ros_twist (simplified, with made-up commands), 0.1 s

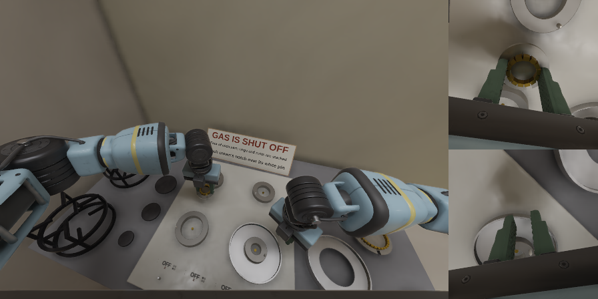R 319 -177 62, -1 -5 -100, -79 -61 4, 20. L 469 69 72, 0 0 -100, -18 -98 0, 40. Base. Head 0 44. Camera 169 0 552, 73 0 -69, 0 -100 0

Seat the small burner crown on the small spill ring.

right_twist: {linear: {x: 0.020, y: -0.213, z: 0.006}, angular: {x: 0.05, y: -0.05, z: -1.10}}
right_gripper: {position: 0.020}
left_twist: {linear: {x: -0.197, y: -0.177, z: 0.013}, angular: {x: 0.01, y: 0.01, z: 0.72}}
left_gripper: {position: 0.027}
cmd_vel: {linear: {x: 0.000, y: 0.000}, angular: {z: 0.00}}
head: {pan: 0.00, tilt: 0.00}
